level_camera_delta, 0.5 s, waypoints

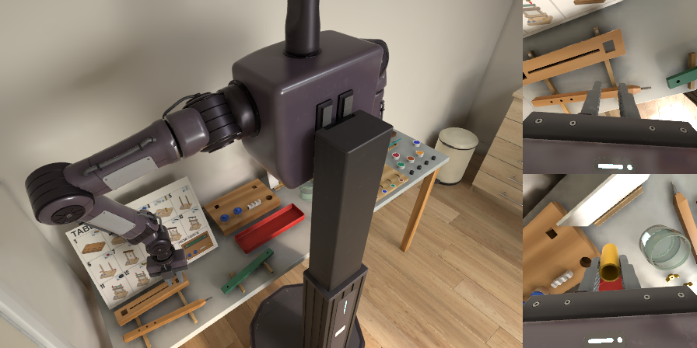R 24 902 1028, 0 100 0, 100 0 8, 27. L -336 922 559, 0 100 0, 97 0 23, 24. Base. Camera 1797, -4 66 75, 100 7 0

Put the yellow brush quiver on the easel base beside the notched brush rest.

R442529454500500501473 L500500500 B500500500
